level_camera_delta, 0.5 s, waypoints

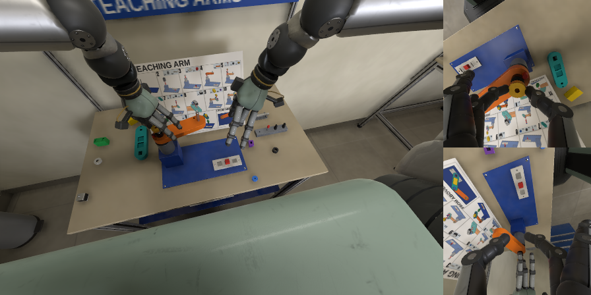R 34 376 326, -41 91 0, 1 0 -100, 23, tips 0 -22 144, 23 101 131, 0 19 146, -23 102 129. L -222 414 324, 4 100 3, -96 3 29, 25, tips 0 22 144, 23 -79 145, 0 -21 146, -23 -77 145. Base. Camera 1487, 0 86 51, 100 0 0

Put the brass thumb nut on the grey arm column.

R499500500500501500499t500500500i500502498m500500500r500500500 L501506500500500500486t500485495i500500500m500523490r500500500 B500500500
